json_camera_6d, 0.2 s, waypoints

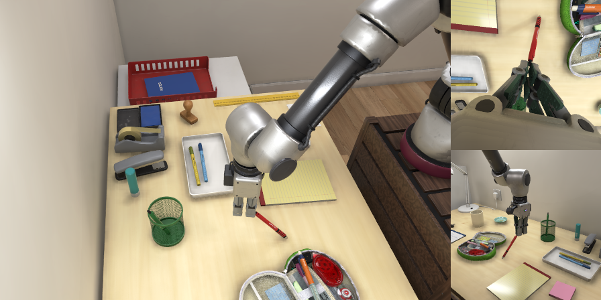R 44 134 869, -2 70 72, -8 71 -69, 5. Camera 833, 3 -69 -72
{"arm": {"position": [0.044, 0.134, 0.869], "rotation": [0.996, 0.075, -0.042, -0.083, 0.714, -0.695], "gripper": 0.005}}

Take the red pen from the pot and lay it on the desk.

{"arm": {"position": [0.026, 0.148, 0.887], "rotation": [0.996, 0.077, -0.039, -0.083, 0.714, -0.695], "gripper": 0.000}}
